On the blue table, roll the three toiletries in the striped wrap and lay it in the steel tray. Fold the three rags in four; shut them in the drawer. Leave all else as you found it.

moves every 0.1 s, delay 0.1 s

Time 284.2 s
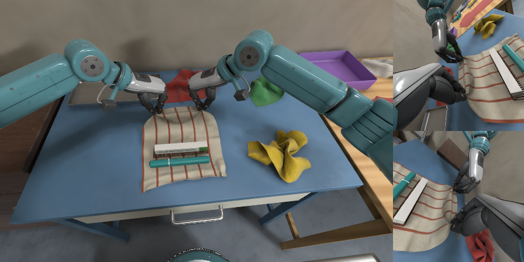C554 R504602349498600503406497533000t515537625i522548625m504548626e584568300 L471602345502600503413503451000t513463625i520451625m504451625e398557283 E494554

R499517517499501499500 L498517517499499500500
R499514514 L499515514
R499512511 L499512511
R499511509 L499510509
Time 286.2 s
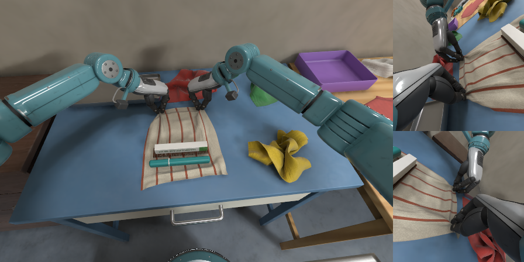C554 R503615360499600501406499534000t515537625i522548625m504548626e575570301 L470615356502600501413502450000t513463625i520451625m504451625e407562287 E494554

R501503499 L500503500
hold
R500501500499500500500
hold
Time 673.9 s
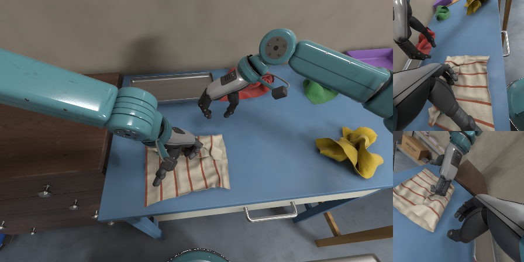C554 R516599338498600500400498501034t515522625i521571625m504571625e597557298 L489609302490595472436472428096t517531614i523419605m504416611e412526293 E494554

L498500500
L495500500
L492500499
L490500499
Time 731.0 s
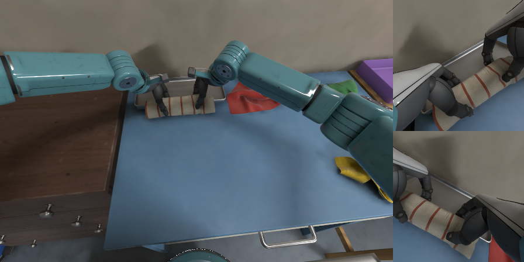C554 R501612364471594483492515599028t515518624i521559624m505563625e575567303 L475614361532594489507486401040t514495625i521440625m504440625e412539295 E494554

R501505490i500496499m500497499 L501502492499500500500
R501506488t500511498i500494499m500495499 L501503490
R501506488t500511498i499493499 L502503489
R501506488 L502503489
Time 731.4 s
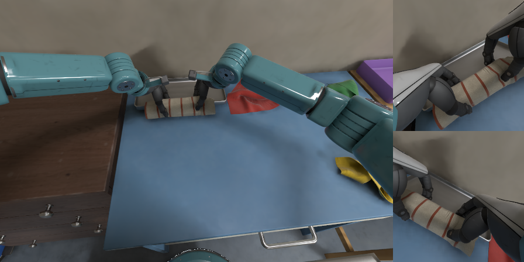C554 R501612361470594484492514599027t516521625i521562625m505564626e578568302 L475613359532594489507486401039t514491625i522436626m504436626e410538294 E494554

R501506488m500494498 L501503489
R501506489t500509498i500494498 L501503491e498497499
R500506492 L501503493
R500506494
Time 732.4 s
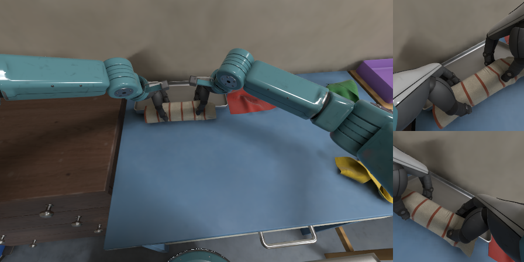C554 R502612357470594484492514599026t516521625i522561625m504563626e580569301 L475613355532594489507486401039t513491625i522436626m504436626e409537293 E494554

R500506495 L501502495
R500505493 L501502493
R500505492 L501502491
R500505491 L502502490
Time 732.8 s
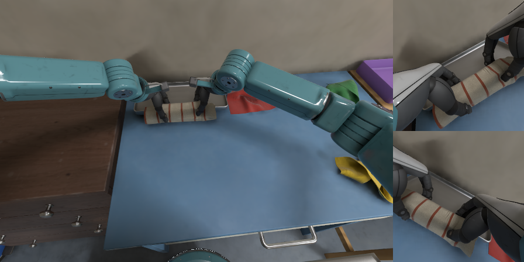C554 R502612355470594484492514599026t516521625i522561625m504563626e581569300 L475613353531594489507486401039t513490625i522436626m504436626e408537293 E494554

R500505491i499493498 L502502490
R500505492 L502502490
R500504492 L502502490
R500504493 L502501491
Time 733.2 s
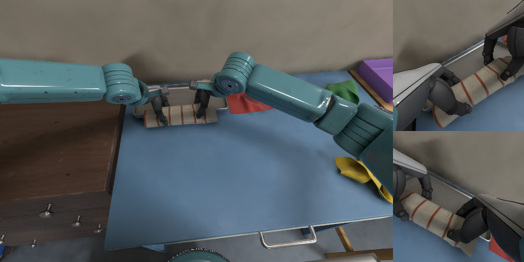C554 R502612353470594484492514599026t516521625i521561625m504563626e582570300 L475613350531594489507486401039t514490625i522436626m504436626e406537292 E494554

R500504495 L502501493
R500504496i500493498
hold
hold
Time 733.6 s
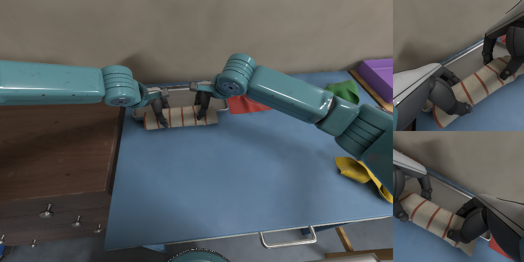C554 R502612352471594484492514599026t515521625i521560625m504563626e583570299 L476613348531594489508486401039t514490625i522435627m504436626e405537291 E494554

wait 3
R500500500
hold
hold
L501502498
hold
R500502499t500507499i500501500m500501499 L501501498t501487500i499503499m500499500
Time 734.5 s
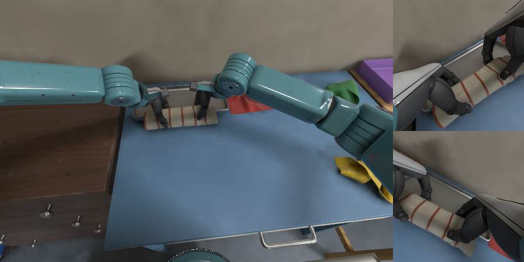C554 R502611352471594484492515599026t515521625i521560625m504563626e583570299 L476613348532594489507486401039t514490625i522435627m504436626e405537291 E494554

R499504498t500492501i500518502m500517501 Lt501500501i500486501m500483501
R499504498t500479500i500533500m500525500 Lt501511500i500474500m500471500
Rt500476499i500531499m500527499 Lt501514499i500472498
Rt500481498m500518498 Lt500512499m500477500
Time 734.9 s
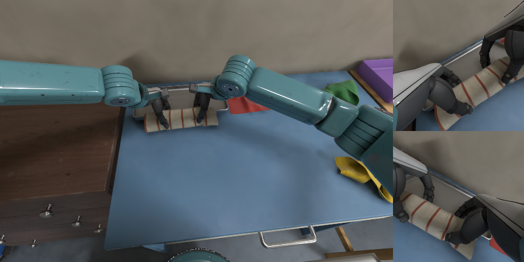C554 R502612351471594484492515599060t515508625i521584627m504582627e583570299 L476613347532594489507486401062t515495625i522416627m505420625e405537291 E494554

Rt500492499m500513499 Lt500505499m499479498
Rt500498500m500508499 Li500498500m499480498
Rt500501500m500506499 Lm499483498
hold
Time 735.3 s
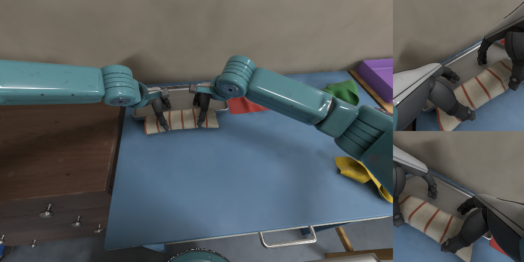C554 R502612351471594484492514599085t515496624i522596625m504597625e583571299 L476612348532594489507486401085t515503624i521404625m505401623e405537291 E494554

R500501500t500501500m499503500 L499502499m499493500
Lm498497501
Rm499501501 L500501500m498499502
R500500500499500500500m500500501 L500501500m498502502
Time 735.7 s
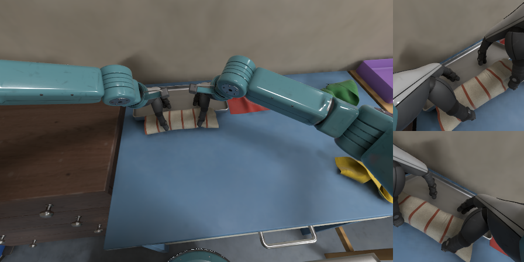C554 R502612351471594484492514599085t515497624i522596625m504599624e583571299 L476612347532594489507486401088t515503624i521404626m505395623e405537291 E494554

Rm500499501 L500501500m499503502
L500501499m499504501
R500501499m500498500 L500501499m499505501
Lm499507501
Rm499497500 L500501499m499507501
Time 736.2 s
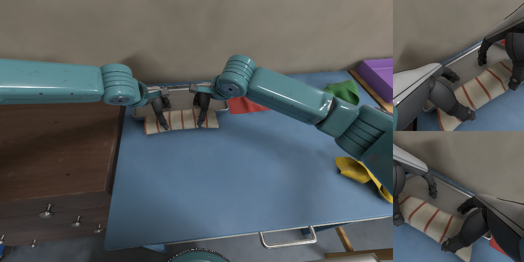C554 R502612351471594484492515599085t515497624i522596625m504599625e583570299 L476612347532594489507486401087t515503624i521404626m504398625e405536291 E494554

Rm499497501 Lm500506501
hold
Lm500503500
hold
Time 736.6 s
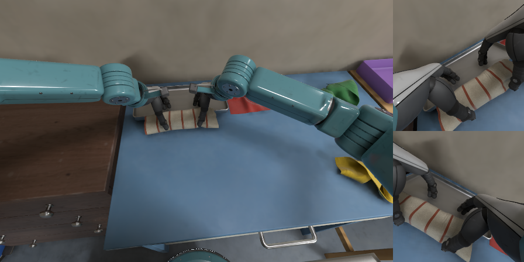C554 R502612350471594484492515599084t515497624i522596625m504597626e583570299 L476612347532594489507486401084t515503624i521404626m504404626e405536291 E494554

R500501500m500498500
Lm500501500
hold
hold
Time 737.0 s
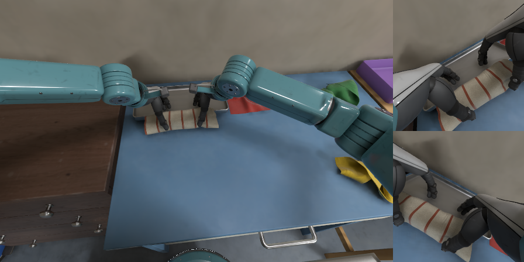C554 R502612350471594484492515599083t515497624i522596625m504596625e583570299 L476612347532594489507486401083t515503624i521404626m504405626e405536291 E494554

R500500499500500500500 L500500499500500500500m501500499
R501499498502500500500 L500499498502500500500
R501497497504500501500 L499497498504500500500m500499500
R501495496506500501500m500501500 L499496498506500500500m500498500
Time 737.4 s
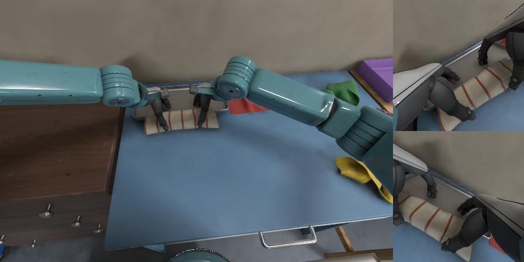C554 R502612350471594485492513599083t515497624i522596625m504595626e583571298 L476612347532594491507488401083t515503624i521404626m504405625e405536291 E494554

R501495496506501501500 L499496497506500500500
R501496496505501500500 L499496496506500500500
R501496495505500500500 L500496496505500501500
R501497494504500500500 L500497496504500501500
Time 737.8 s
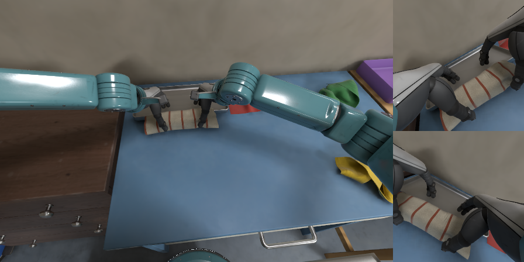C554 R503610348470595493493504600083t515497624i522596625m504596626e586572297 L476610346531595499507497400084t515503624i521404626m504404625e402537289 E494554

R501498494503500501500 L500498495503500500500
R501499495 L500499494
R501500495 L501500494
R501501495 L501500494
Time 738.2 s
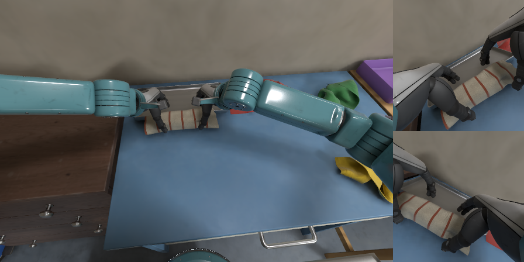C554 R503609346469595497492500600083t515497624i522596625m504596626e588572296 L476609344531595502507500400084t515503624i521404626m504404625e400538288 E494554

R501501494 L500501495
R500500494 L500501495
R500500494 L501500494e500498500
R501501494 L501500494e500497500
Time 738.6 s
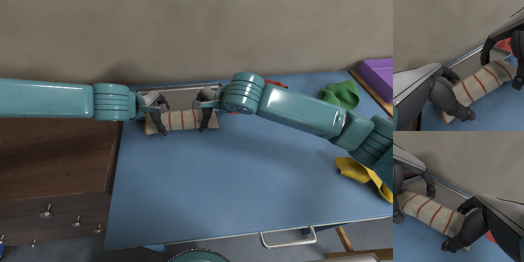C554 R503609344469595497492500600083t515497624i522596625m504596626e589573295 L476609341531595502507500400084t515503624i521404626m504404625e399538288 E494554

R501501494 L501500494
R500500494 L500501494
R500500494 L500501494
R501500494 L501500494
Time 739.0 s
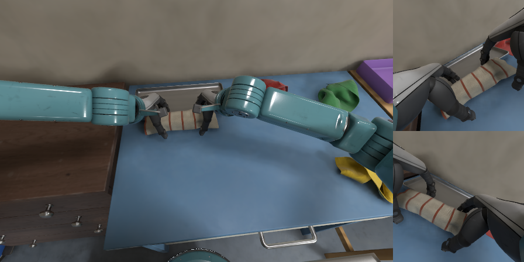C554 R504609341469595497492501600084t515497624i522596625m504596626e590574294 L476609339531595502507500400084t515503624i521404626m504404625e399538288 E494554

R501500495 L501500494
R501501495 L501501494
R500502494 L500502495
R500503494 L500502495
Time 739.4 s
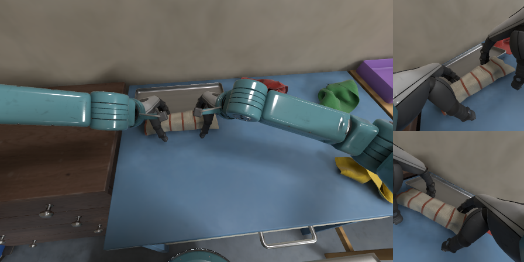C554 R504609339469595497492500600084t515497624i522596625m504596626e590574293 L476610336531595502507500400084t515503624i521404626m504403625e398538287 E494554

R500503494 L501502495
R501504495 L501503495
R501505496m500498500 L500504496
R500506495 L500505496
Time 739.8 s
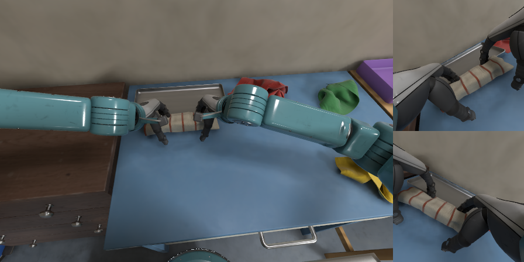C554 R504610337469595498492500600085t515497624i522596625m504599625e591575292 L477610334531595502507500400084t515503624i521404626m504403625e398540287 E494554

R500507495m500496500 L500506495m499502501
R500509495m499494500 L500508495
R500500501499500500500m499493501 L500500501499500500500m499504501
Rm499492501 Lm499506501
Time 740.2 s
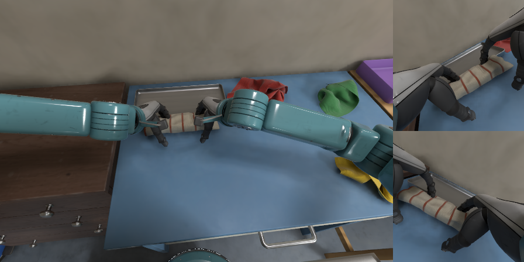C554 R504611336469595499492498600086t515497624i522596625m505601624e591576292 L477611333531595504507502400086t515503624i521403625m505400625e397541287 E494554

Rm499492501 Lm499506501
hold
hold
Rm499497501
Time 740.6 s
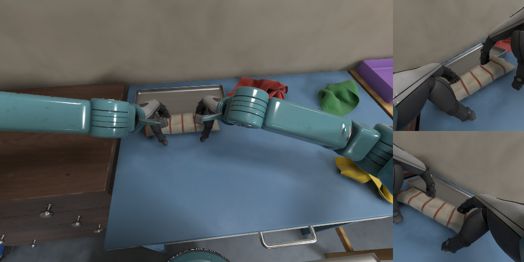C554 R504610337469595498492499600083t515497624i522596625m504595625e591575292 L477611334531595503507501400083t515503624i521404626m504405626e398540287 E494554

hold
R499501499498500499500
Rm499498500 L500501499m499501500
R500502497m499498500 L500501497
R501503495498500500500 L501501495
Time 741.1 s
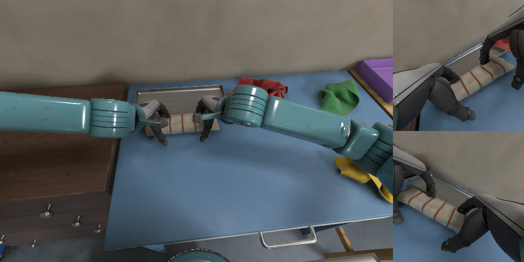C554 R504610336469595498492500600083t515497624i522596625m504595625e591575292 L477611334531595503507501400083t515503624i521404626m504405625e398540287 E494554

R501504494m500498500 L501502495m500501500
R500504494 L500502495499500500500
R500505493498500499500 L500503495
R500506493 L501504494
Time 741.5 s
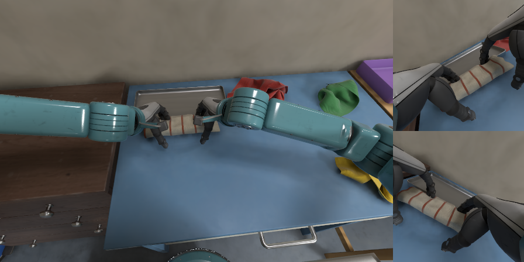C554 R504610334469595497493500600084t515497624i522596625m504597625e591576292 L477611332531595503507501400084t515503624i521404626m504403625e397541286 E494554

R500508494m499496501 L501505494
R500509494 L501506495
R500500501500500500500 L500500501500500500500
R500500502498500500500m499493501 L500500502499500500500m499506501
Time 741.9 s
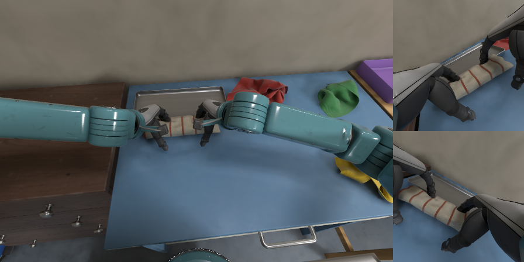C554 R504611333470595498493499600086t515497624i522596625m504600625e591576291 L477611330531595504507502400085t515503624i521404625m504401625e397542286 E494554

Rm499493501 Lm499505501
hold
Lm500503501
hold
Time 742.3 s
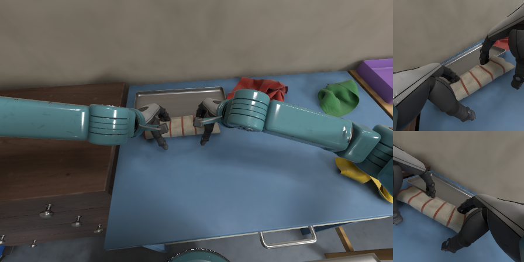C554 R504610334470595497493500600084t515497624i522596625m504596625e591576292 L477611331531595504507502400083t515503624i521404626m504404625e397541286 E494554

hold
R499502500498500500500 L500501500498500500500
R499502501 L500501501
R499502503 L500502503
R499503504m500498500 L500502505
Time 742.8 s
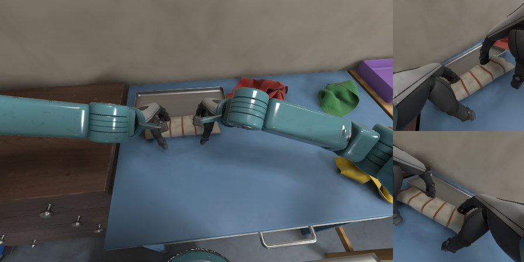C554 R504610334470595497493501600083t515497624i522596625m504594625e591576292 L477611331531595503507500400083t515503624i521404626m504405626e397541286 E494554

R499503505 L500502505m499500500
R500502505m500500501 L500502505499499500500
R500502505m499502501 L499502506m499498500
R500502506499500500500m499504500 L499502507m500497500
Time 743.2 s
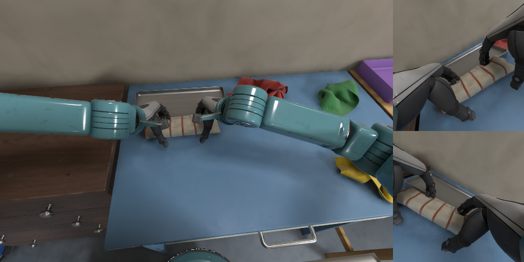C554 R504610336470595496493502600081t515497624i522596625m504591626e590576292 L477611333531595502508500400082t515503624i521404626m504407626e398541287 E494554

R500503506m499505500 L499502507499500500500m500496500
R500503507m499506500 L499502506m500496500
R500503506m499506500 L499501505m500496500
R500503504m499507500 L499501504
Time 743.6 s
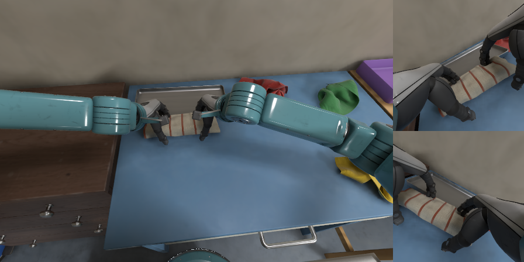C554 R504610338470595496492502600082t515497624i522596625m504593625e590575293 L477611335531595502508499400083t515503624i521404625m504405626e398541287 E494554

R500503503
Rm500506500
hold
Rm500506500 Lm499499499
Rm499505501 L500500501
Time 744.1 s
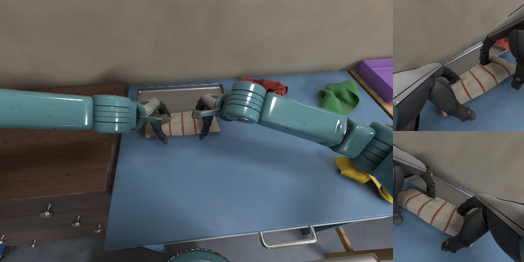C554 R504611339470595496493502600084t515497624i522596625m504596625e590575293 L476611336531595502508499400084t515503624i521404625m504403626e398541287 E494554

Rm499505501
hold
Lm501501500
hold
R500502500
R500502499m499503500 L500500500m500501501
R500502498 L500500499
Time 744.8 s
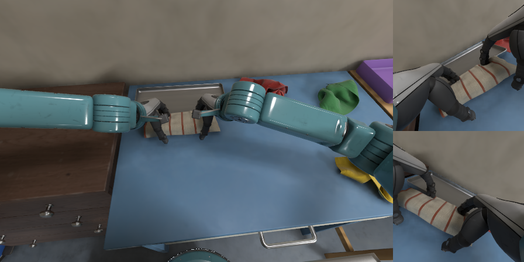C554 R504611338470595496493501600085t515497624i522596625m504598626e590575293 L476611336531595502508499400084t515503624i521404625m504403625e398541287 E494554

R501502497m499502500 L500499498501500499500
R501502497 L500500497
R500503498m500499500 L500503497
R500504499 L501504498
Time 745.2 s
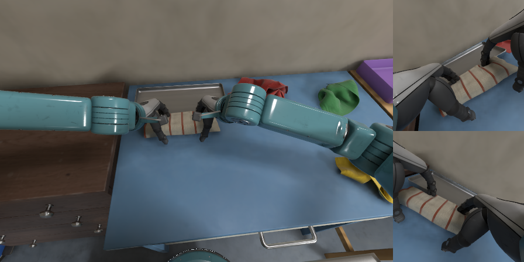C554 R504611337470595496493502600086t515497624i522596625m504600626e590576292 L476611335531595503508500400084t515503624i521404626m504403626e398541286 E494554

R500505499m500498500 L501505499
R501505498m500498500 L500505498
R501505497m500497500 L500505498
R500506497 L500505497
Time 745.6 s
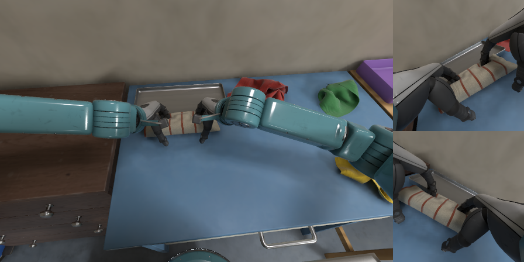C554 R504613337470595496492502600086t515497624i522596625m504600625e590577292 L477612334531595503508500400084t515503624i521403625m504403626e398543286 E494554

R500506497m499495500 L501505497
R500506497 L500504498
R501507497498500500500m499494500 L500504498m500501499
Rm499493500 Li499502500
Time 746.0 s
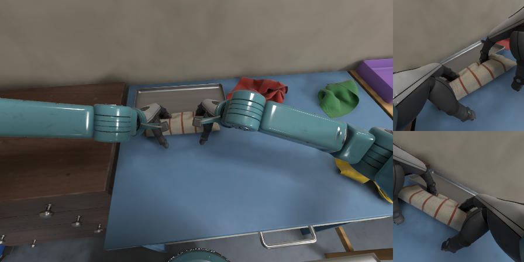C554 R504613336469595497493501600086t515497624i522596625m505600625e590577291 L477614334531595503508501400085t515503624i522403625m504403626e398544286 E494554

R500500501499500500500m499492501 L500500501500500500500
hold
Rm498493501 L500500501499500500500
Li499502500
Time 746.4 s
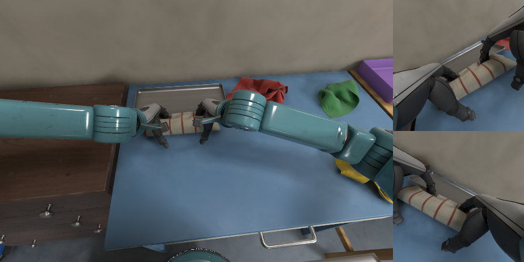C554 R504613336469595498493500600084t515497624i521596625m504596625e591577291 L477614334532595504508501400084t515503624i521403625m504404625e397544286 E494554

Rm499495501 L500501500m499500500
Li500502501m499500501
R500502499498500500500
R500502498497500500500 L500501499499500501500m500500501
R500503497 L500501498i500501500
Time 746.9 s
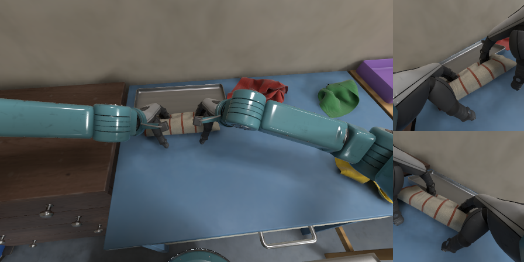C554 R504613336469595497492501600084t515497624i521596625m504596626e590577291 L477614334531595503508501400084t515503624i521404626m504404625e398544286 E494554

R501504495 L500501496
R501504494m500496500 L500501495
R501504493 L500501495
R501504493m500496500 L501501495
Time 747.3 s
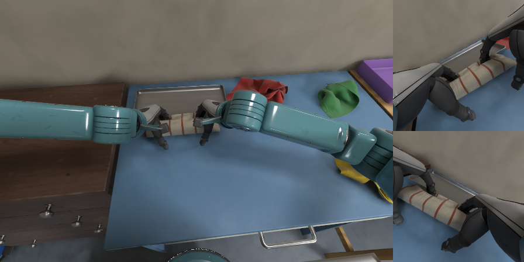C554 R504613335469595496492501600084t515497624i521596625m504596626e591577291 L477614332531595503508500400084t515503624i521403625m504403626e397544286 E494554

R501505493 L501502495
R501505493 L501502494
R501505493i499500500m499496500 L500503494
R501506493 L500503495
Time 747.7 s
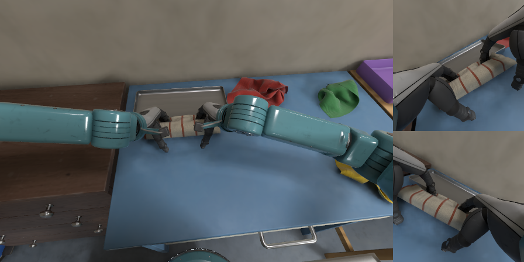C554 R504613333469595497492501600084t515497624i522596625m505597625e591578290 L477614330531595503508501400084t515503624i521403625m504403626e397544286 E494554

R501506494 L500503496m500501499
R501506495 L500503497
Rm499494501 L500503498i499504500
R500505497497500499500i500499501
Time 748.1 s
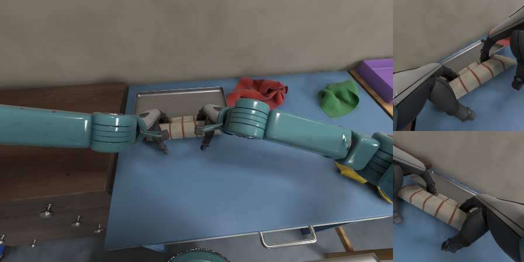C554 R504614331469595497492500600085t515497624i521597625m505598625e592579289 L477614329531595503508501400085t515503624i522402625m504403625e397545285 E494554

Rm498493501 Li499504501
Lm499501501
hold
Ri500498500 Li499505501m499502501
Rm498492501 L500503499
hold
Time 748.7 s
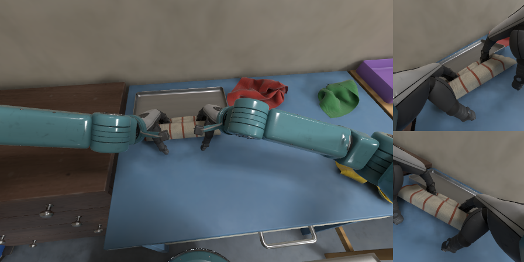C554 R504614331469595497492501600085t515497624i521597626m504598625e592579289 L477614329531595503508501400085t515503624i521403625m504403625e397545285 E494554

Li499505501
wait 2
R500505498 L500501499m500501500
R500503498 L500500500
R500502498 L500499500
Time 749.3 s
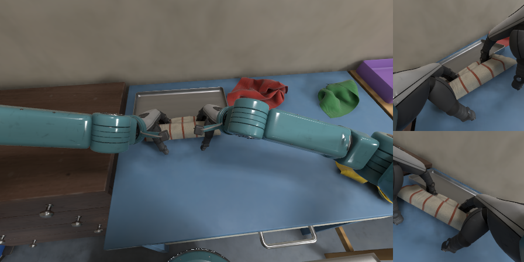C554 R504614331469595497492501600084t515497624i521596626m504596625e592579289 L477614329531595503508501400084t515503624i521404626m504404626e397545285 E494554

R500502499
R500502499 L500499500i499503500
Ri500501499
Ri500501500m499496500 Li500502500m500499500
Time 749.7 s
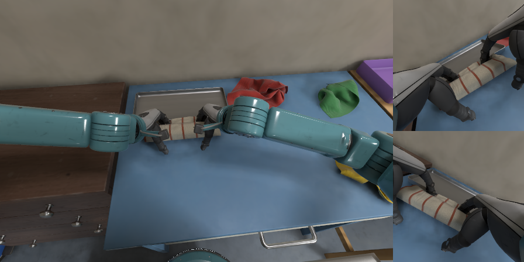C554 R504613331470595496492502600083t515497624i521595626m504594626e592578290 L477613328531595503508500400082t515503624i521406626m504405626e397545285 E494554

Li500501500
Rt500504500i500496500m500498500 Lt500496500i500503500m500503500
Rt500510500i500491500m501500500 Lt500491500i500507500m500509500
Rt500512500i500489500 Lt500488500i501511500m500512500
R500502498t500503500i500499500m500497500 Lt500497500i500502500m500500499
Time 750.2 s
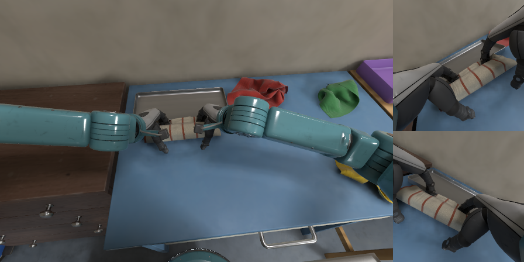C554 R504613331470595496492502600077t515501624i521593625m504594625e592578290 L477613328531595503508500400076t515499624i521408626m504408626e396545285 E494554

Rt500506501i500495501m499494500 Lt500493500i500505500m500501499
Rt500508500i500493500m499493500 Lt500497500m500504500
hold
Rt500506500i500493500m500494500 Lt500498500i500501500m500501500
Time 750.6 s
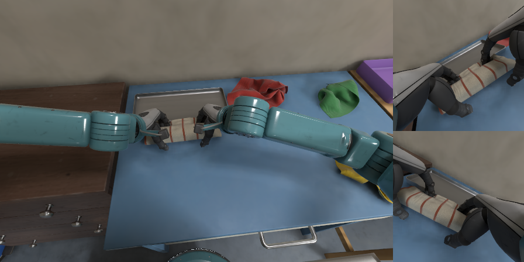C554 R504613331470595496493502600064t515511625i521589626m505591625e592578290 L477613328531595503508500400062t515490624i521413626m504413625e397545285 E494554

Rt500506500i500493500m500493500 Lt500493500i500504500m500501500
Ri500492500m500493500 Lt500490500i500506500m500502500
Rt500494500i500498500m499496500 Lt500502500i500502500m500501500
Rm499497500
